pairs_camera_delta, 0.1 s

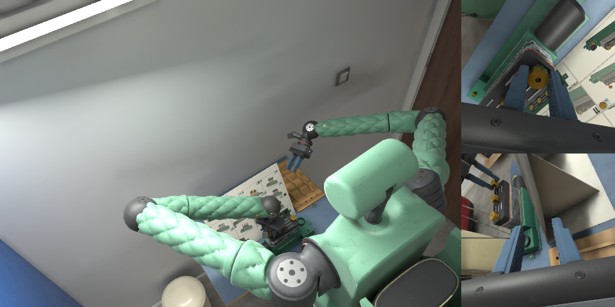R 288 71 1779, -47 88 -2, -43 -21 88, 35. L 174 341 1630, 10 64 76, -87 -32 38, 25. Base. Camera 1636, -10 -64 -76

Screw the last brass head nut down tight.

R: position x=+0 y=+0 z=+0 | L: position x=+0 y=+0 z=+0 rotation rx=+2.7 ry=+17.2 rz=+20.6 grip=-10 | base forward=+0 left=+0 turn_left=+0.0
